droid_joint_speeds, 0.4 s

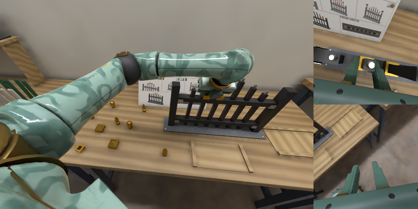R joints 127 96 -73 120 138 -122 -113, 408 -463 394, 50 0 -86, 0 -100 0, 28. L joints 99 19 -82 87 98 -123 -44, 627 110 224, 44 24 -87, 49 -87 0, 28. Torso joints 234. Base. Head 35 44. Camera 179 47 552, 59 42 -69, 58 -82 0

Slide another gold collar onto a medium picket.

[0.00, 0.00, 0.00, 0.00, 0.00, 0.00, 0.00, 0.74, 0.00, 0.00, 0.00, 0.00, 0.00, 0.00, 0.01, 0.60, 0.000, 0.000, 0.000, 0.000, 0.00, 0.00]
